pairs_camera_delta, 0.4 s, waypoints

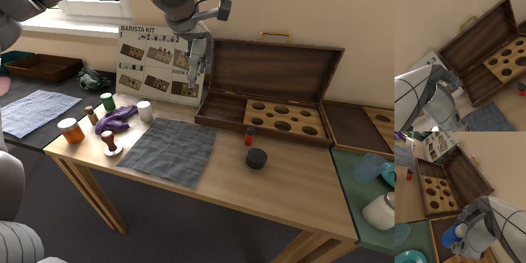R 552 -68 416, 0 75 66, -44 -60 67, 31, tips 14 26 134, 26 74 135, 7 72 136, -11 47 60. L 7 -147 471, 0 74 67, -29 64 -71, 86, tips 10 1 134, 26 -102 135, 6 -102 135, -10 -43 71. Base. Head 17 41. Camera 431, 0 -75 -66

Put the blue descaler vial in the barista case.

R: position x=-16 y=-15 z=+20 rotation rx=+0.0 ry=+0.0 rz=+0.0 grip=-15 thumb thumb_x=-1 thumb_y=+20 thumb_z=-5 index index_x=-2 index_y=-11 index_z=-3 middle middle_x=+0 middle_y=-8 middle_z=-2 ring ring_x=+0 ring_y=-1 ring_z=+1 | L: position x=-87 y=+12 z=+4 rotation rx=-0.3 ry=-0.2 rz=+0.1 grip=-7 thumb thumb_x=+1 thumb_y=-4 thumb_z=-1 index index_x=+0 index_y=+5 index_z=+0 middle middle_x=+0 middle_y=+6 middle_z=+0 ring ring_x=+0 ring_y=+0 ring_z=+1 | base forward=+0 left=+0 turn_left=+0.0
